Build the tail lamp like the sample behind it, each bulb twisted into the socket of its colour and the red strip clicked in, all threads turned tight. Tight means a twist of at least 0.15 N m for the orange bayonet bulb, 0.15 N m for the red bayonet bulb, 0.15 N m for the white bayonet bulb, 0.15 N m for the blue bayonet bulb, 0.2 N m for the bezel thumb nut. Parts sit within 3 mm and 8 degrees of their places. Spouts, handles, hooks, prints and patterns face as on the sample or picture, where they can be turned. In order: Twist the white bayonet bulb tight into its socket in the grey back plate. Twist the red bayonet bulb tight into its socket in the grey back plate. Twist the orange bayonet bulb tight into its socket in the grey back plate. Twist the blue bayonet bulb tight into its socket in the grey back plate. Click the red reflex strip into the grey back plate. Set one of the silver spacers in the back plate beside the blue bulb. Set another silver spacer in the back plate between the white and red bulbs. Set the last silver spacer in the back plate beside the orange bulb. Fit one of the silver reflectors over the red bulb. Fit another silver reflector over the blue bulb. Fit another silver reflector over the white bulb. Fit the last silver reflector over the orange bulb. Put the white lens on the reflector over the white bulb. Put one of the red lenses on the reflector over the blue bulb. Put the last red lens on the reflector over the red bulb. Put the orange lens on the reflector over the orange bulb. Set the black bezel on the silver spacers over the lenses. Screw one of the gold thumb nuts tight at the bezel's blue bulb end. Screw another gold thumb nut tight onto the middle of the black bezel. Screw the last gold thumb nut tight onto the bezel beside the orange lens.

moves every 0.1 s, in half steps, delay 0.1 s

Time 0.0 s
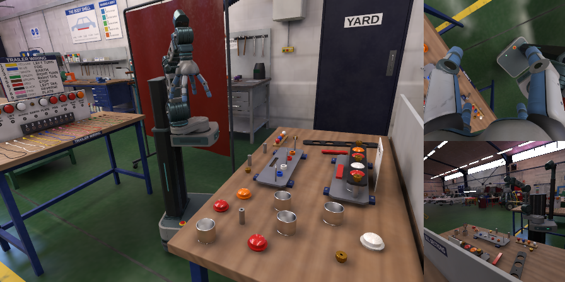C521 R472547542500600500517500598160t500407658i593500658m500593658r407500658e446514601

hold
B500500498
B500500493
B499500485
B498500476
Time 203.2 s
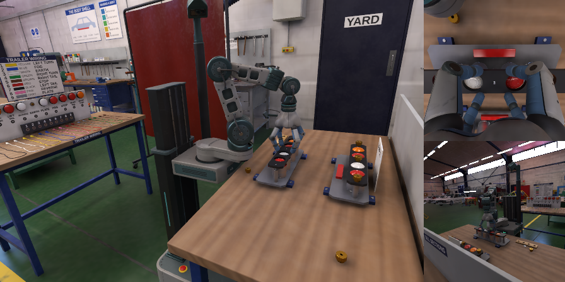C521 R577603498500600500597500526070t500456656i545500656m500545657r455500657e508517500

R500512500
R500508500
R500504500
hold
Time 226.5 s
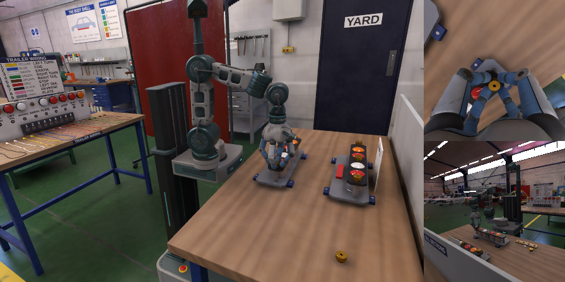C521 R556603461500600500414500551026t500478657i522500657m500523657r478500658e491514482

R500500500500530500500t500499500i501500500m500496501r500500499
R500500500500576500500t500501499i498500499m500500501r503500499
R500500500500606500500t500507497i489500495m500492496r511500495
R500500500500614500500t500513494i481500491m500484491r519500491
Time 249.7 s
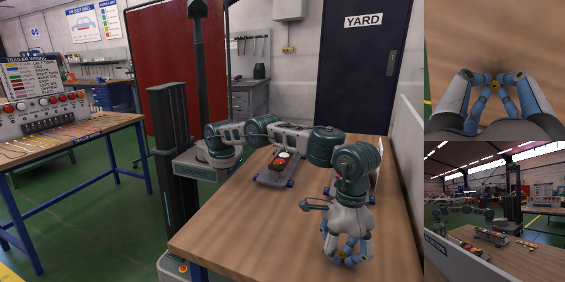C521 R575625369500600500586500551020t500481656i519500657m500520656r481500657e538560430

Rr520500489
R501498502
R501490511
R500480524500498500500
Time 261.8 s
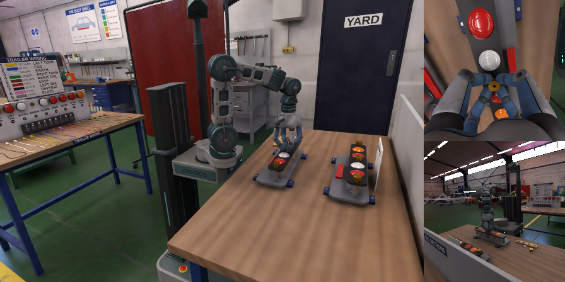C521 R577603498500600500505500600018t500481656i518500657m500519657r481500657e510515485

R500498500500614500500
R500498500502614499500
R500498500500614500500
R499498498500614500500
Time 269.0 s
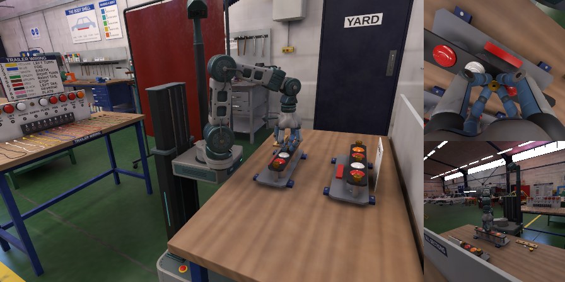C521 R577603498500600500578500563018t500481656i518500657m500518657r481500656e510515485

R499498498500614500500
R499498498500616500500
R499498498500616500500
R497498499500614500500
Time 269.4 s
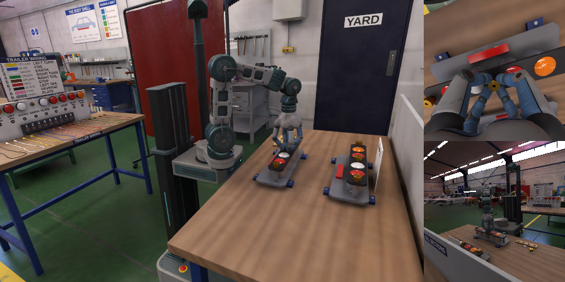C521 R577603498500600500599500485018t500481656i518500657m500518657r481500656e510515485

R497498499500614500500
R497498499500614500500
R497498499500614500500
R498498501501616502500
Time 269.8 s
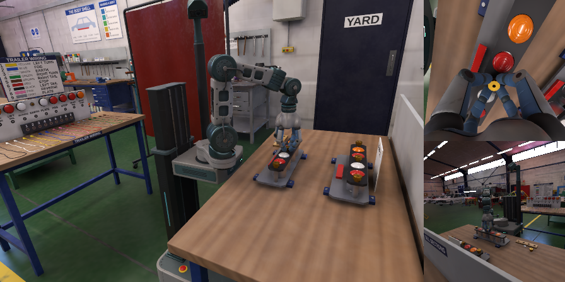C521 R577603498500600500555500417018t500481656i518500657m500518657r481500656e510515485

R498498501501616502500
R498496501500614500500
R498496501500614500500e499504494
R498498501500614500500t500509495i484500491m500483491r515500492
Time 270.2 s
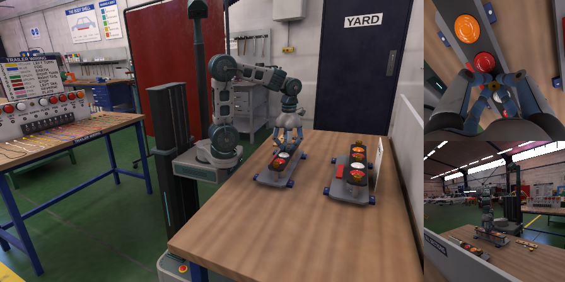C521 R577603498500600500474500403018t500481656i518500657m500518657r481500656e510515486

R498496501499614498500t500503499i494500498m500494498r505500498
R499498503500606500500t500499500i501500500m500501500r499500500
R498496501500568500500t500497500i503500500m500503500r497500500
R500498500500526500500t500495500i505500500m500505500r495500500
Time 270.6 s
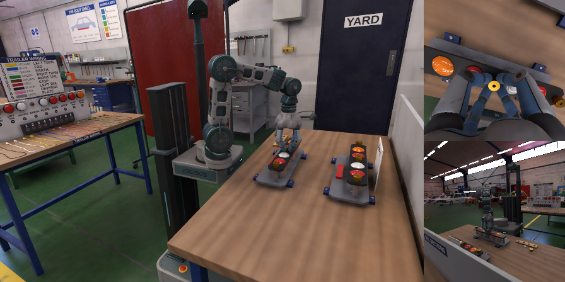C521 R577603498500600500412500452020t500480657i519500658m500519658r480500657e510515485

Rt500492500i509500499m500509499r492500500
Rt500494501m500507500r494500501
Ri505500500
Rt500498500i503500500m500503500r497500500
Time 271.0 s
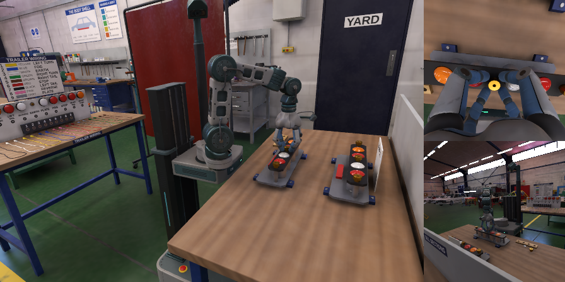C521 R577603498500600500407500463035t500472657i527500657m500527657r473500657e510515485

R500498500t500499500r498500500
R500498500500492500500t500499500m500502500
R500498500500454500500
R500500500500412500500
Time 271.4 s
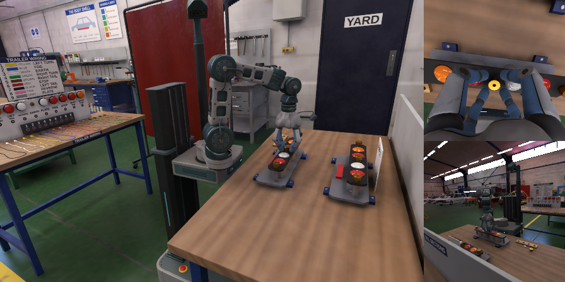C521 R577603498500600500410500457040t500471657i530500657m500530657r471500657e510515485

R500498500500390500500
R500498500500386500500
R498498501500386500500
R498498501500386500500
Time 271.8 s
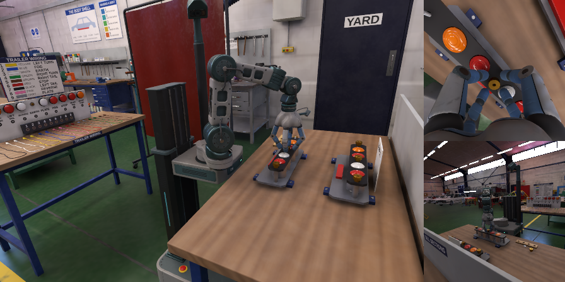C521 R577602498500600500466500406040t500470657i530500657m500530657r471500657e509515485

R500500500500386500500
R500500500500386500500
R500500500500384500500
R500500500500384500500
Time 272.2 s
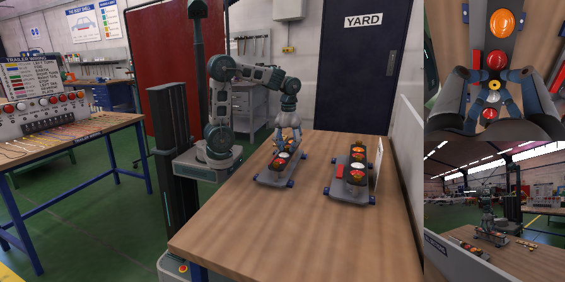C521 R577602498500600500547500412040t500470657i530500657m500530657r471500657e509515485

R500500500500386500500
R500500500500386500500
R500500500498386501500
R500500500498386501500
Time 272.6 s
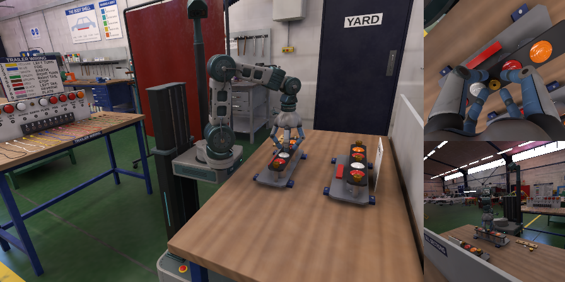C521 R577602498500600500597500477040t500470657i530500657m500530657r471500657e509515485

R500500500500386500500
R500500500500386500500
R500500500500386500500
R501500502500386500500
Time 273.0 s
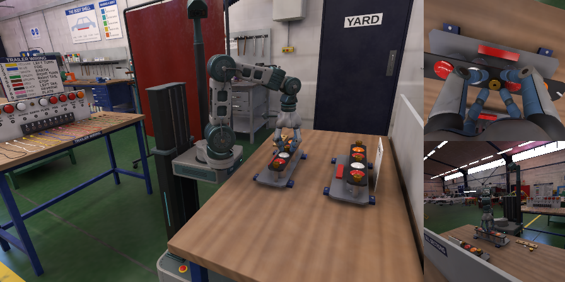C521 R577602498500600500583500556040t500470657i530500657m500530657r471500657e509515485

R500500500500386500500
R500500500500386500500
R500500500500386500500
R500500500500386500500
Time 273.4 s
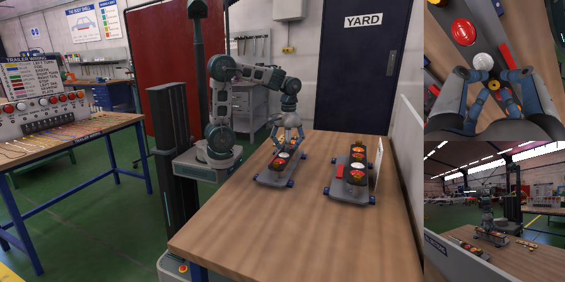C521 R577602498500600501514499599040t500470657i530500657m500530657r471500657e509515485

R500500500499386498500
R500502500499384498500
R500502500500384500500
R500502500500386500500t500504500i496500500m500496500r505500500
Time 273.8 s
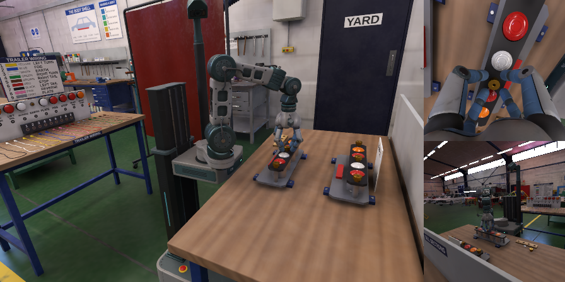C521 R577603498500600500435500576040t500470657i530500657m500530657r471500657e509515485

R500502500500386500500
R500500500499394498500t500505500i496500500m500496500
R500500500500432500500t500505500i496500500m500496500r505500500
R500500500500474500500t500505500i496500500m500496500r505500500
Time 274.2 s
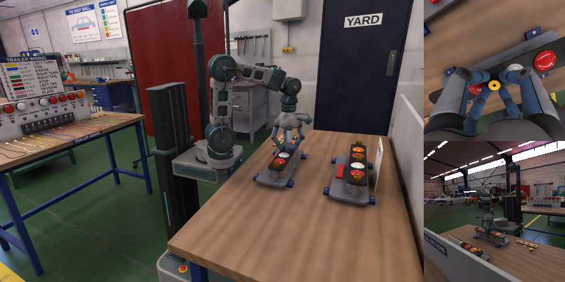C521 R577603498500600500400500509032t500475657i526500657m500526657r475500657e510515485

Rt500505500i496500500m500496500r505500500
Rt500505500i496500500m500496500r505500500
R499500498500508500500t500499500i496500500m500496500r505500500
R499500498500548500500t500499500i495500500m500496500r499500500
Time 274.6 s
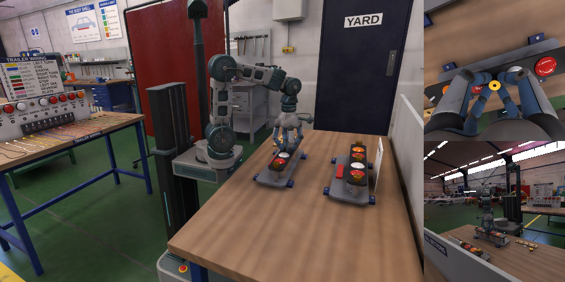C521 R577603498500600500400500504023t500480658i522500657m500522657r480500658e510515485

R497500499500590500500t500504498i497500498m500497498r505500497
R500500500500610500500t500511496i489500494m500489494r514500493
R501500502500614500500t500516493i482500490m500481490r522500489
R500500500500614500500t500516492i480500488m500479488r524500487
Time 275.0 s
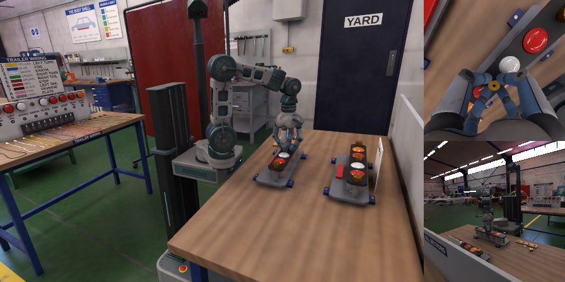C521 R577603498500600500422500563019t500481657i519500656m500519656r481500657e509515485

R500498500500614500500i480500489m500480489
R500498500500616500500
R500498500501616502500
R500498500501614502500
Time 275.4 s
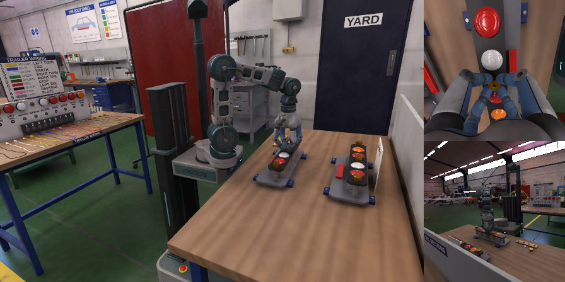C521 R577603498501600500495500600018t500481657i519500656m500519656r481500657e509515485

R500498500500614500500e500504496
R500498500500614500500
R500498500500614500500
R500498500501614502500
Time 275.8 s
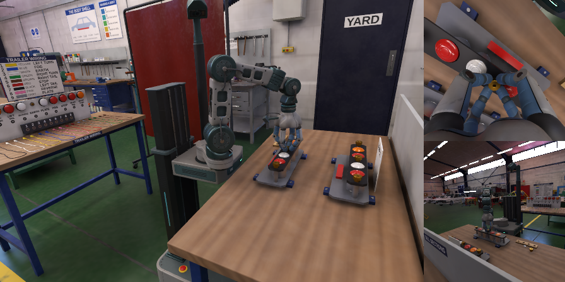C521 R577603498500600500570500571018t500481657i519500656m500519656r481500657e510515485

R500498500500616500500
R500498500500616500500
R500498500500614500500
R500498500500614500500
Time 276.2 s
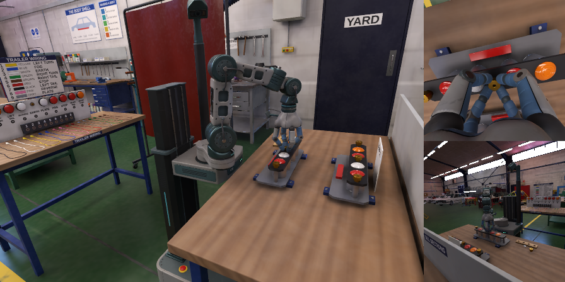C521 R577603498500600500600500495018t500481657i519500656m500519656r481500657e510515485

R500498500500614500500
R500498500500614500500
R498498501502614499500i481501490r522501488
R498498501500616500500
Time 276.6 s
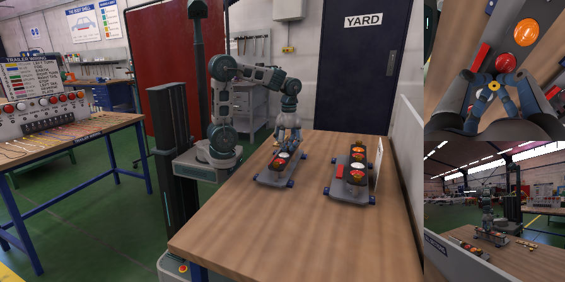C521 R577603498499600500563500423018t500481657i519500656m500519656r481500657e510515485

R498498501500616500500
R500498500500614500500i481501490r522501488
R500498500499614498500i481501490r522501488e497502493
R498498501500614500500i481501490r522501488
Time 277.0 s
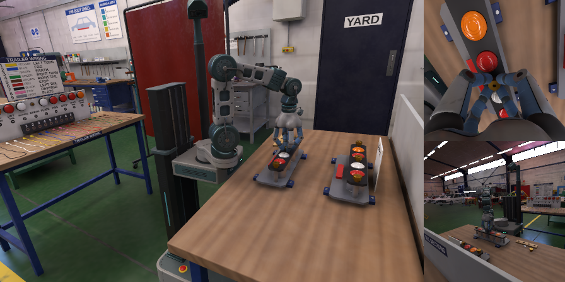C521 R577603498499600500485500401018t500481657i519500656m500519656r481500657e510515486

R498496501499614498500t500511495i486501493m501485493r517501491
R500498500500614500500t500504499i495500498m500495498r506500498
R500498500500608500500t500499500i501500500m500501500r499500500
R500498500500568500500t500497500i503500500m500503500r497500500
